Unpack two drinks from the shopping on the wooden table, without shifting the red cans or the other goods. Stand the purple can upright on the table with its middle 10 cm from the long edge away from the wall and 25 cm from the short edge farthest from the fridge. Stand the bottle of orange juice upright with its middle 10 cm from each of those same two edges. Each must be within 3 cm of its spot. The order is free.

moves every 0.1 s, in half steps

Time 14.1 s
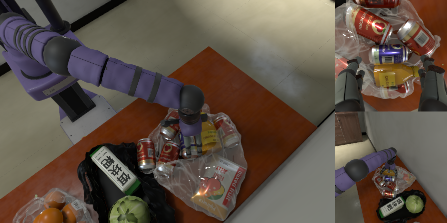C561 R498699333499600504486496599126t518426647i518574647m482574647r482426647e422612351

R489530512511500502500
R496528501
R499526491503500501500
R503524491
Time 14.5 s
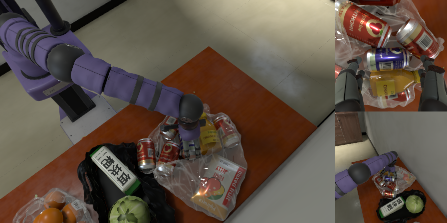C561 R497706333498599510486490598126t518426647i518574647m482574647r482426647e422617349

R506522491
R507518493497500499500
R509516489494500499500
R508516483492500498500
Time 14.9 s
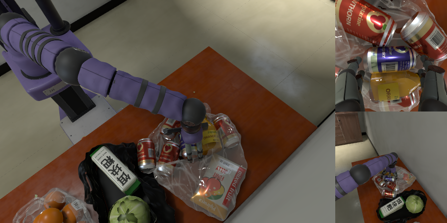C561 R499711331499600507485493599126t518426647i518574647m482574647r482426647e424622351

R504512481492500498500
R500508478494500499500
R494508477494500499500
R490510478493500500500i500497501
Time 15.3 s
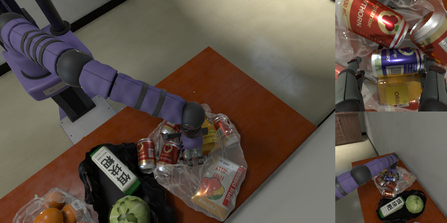C561 R499713326499600503485497599126t518426647i518576646m482574647r482426647e425623350

R491508482494500499500
R492506488496500498500i500497501m500499500r500500499
Ri500497501
R501500502
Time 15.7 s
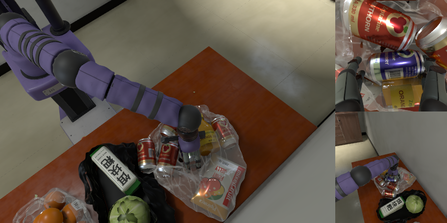C561 R497714324500600500486500599126t518426647i518575646m482575646r482427647e423622349

R503500505498500501500i500497501m500497501r500499500
hold
R501498502500500500500i500499500m500499500
Ri500501500
